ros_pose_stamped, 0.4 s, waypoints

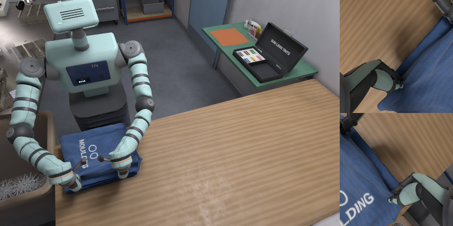R 517 -153 90, -74 -4 -67, 67 3 -74, 1, tips 13 28 105, 18 43 106, 2 42 106. L 527 38 90, -74 4 -67, -67 4 74, 0, tips 13 -33 105, 18 -42 106, 3 -40 106. Base. Camera 1014 66 985, -61 25 -75, 35 94 3
right_pose: {position: {x: 0.5169, y: -0.1532, z: 0.0902}, orientation: {x: -0.630, y: -0.662, z: 0.293, w: 0.280}}
right_gripper: {position: 0.0015}
right_thumb: {thumb_x: 0.0127, thumb_y: 0.0285, thumb_z: 0.1054}
right_index: {index_x: 0.0184, index_y: 0.0426, index_z: 0.1057}
right_middle: {middle_x: 0.0022, middle_y: 0.0425, middle_z: 0.1062}
left_pose: {position: {x: 0.5265, y: 0.0384, z: 0.0899}, orientation: {x: 0.628, y: -0.664, z: -0.294, w: 0.280}}
left_gripper: {position: 0.0000}
left_thumb: {thumb_x: 0.0126, thumb_y: -0.0325, thumb_z: 0.1050}
left_index: {index_x: 0.0184, index_y: -0.0424, index_z: 0.1056}
left_middle: {middle_x: 0.0034, middle_y: -0.0396, middle_z: 0.1058}
base: {forward: 0.0000, left: 0.0000, turn_left: 0.000}

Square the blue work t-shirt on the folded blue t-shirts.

right_pose: {position: {x: 0.5150, y: -0.1532, z: 0.0864}, orientation: {x: -0.630, y: -0.662, z: 0.294, w: 0.280}}
right_gripper: {position: 0.0000}
right_thumb: {thumb_x: 0.0188, thumb_y: 0.0690, thumb_z: 0.0816}
right_index: {index_x: 0.0135, index_y: 0.0143, index_z: 0.0886}
right_middle: {middle_x: 0.0050, middle_y: 0.0283, middle_z: 0.0974}
left_pose: {position: {x: 0.5249, y: 0.0388, z: 0.0866}, orientation: {x: 0.630, y: -0.659, z: -0.297, w: 0.282}}
left_thumb: {thumb_x: 0.0186, thumb_y: -0.0718, thumb_z: 0.0811}
left_index: {index_x: 0.0142, index_y: -0.0160, index_z: 0.0895}
left_middle: {middle_x: 0.0053, middle_y: -0.0256, middle_z: 0.0963}
base: {forward: 0.0002, left: 0.0000, turn_left: 0.000}
